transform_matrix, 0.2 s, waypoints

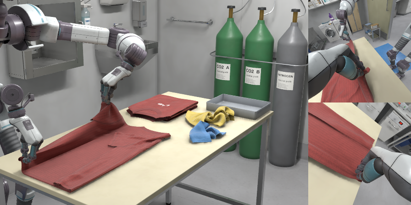R 601 -275 66, -33 0 -94, 94 0 -33, 0, tips 18 47 153, 30 61 155, 5 64 154. L 571 220 174, -28 0 -96, 1 100 0, 0, tips 22 -47 154, 35 -62 155, 6 -61 154. Base. Camera 1918 -1256 764, -56 77 -29, 81 59 0
right matrix: 0.000 0.944 -0.330 0.601 1.000 -0.001 -0.003 -0.275 -0.003 -0.330 -0.944 0.066; gripper: 0.000; thumb: 0.018 0.047 0.153; index: 0.030 0.061 0.155; middle: 0.005 0.064 0.154
left matrix: -0.959 0.007 -0.283 0.571 0.008 1.000 -0.001 0.220 0.283 -0.003 -0.959 0.174; gripper: 0.000; thumb: 0.022 -0.047 0.154; index: 0.035 -0.062 0.155; middle: 0.006 -0.061 0.154
base: 0.000 0.000 0.000

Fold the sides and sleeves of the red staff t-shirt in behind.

right matrix: 0.000 0.933 -0.359 0.607 1.000 -0.002 -0.004 -0.275 -0.004 -0.359 -0.933 0.068; thumb: 0.025 0.074 0.142; index: 0.028 0.043 0.146; middle: 0.007 0.056 0.150
left matrix: -0.952 0.007 -0.306 0.591 0.006 1.000 0.003 0.220 0.306 0.001 -0.952 0.177; thumb: 0.025 -0.076 0.142; index: 0.029 -0.044 0.147; middle: 0.007 -0.054 0.150
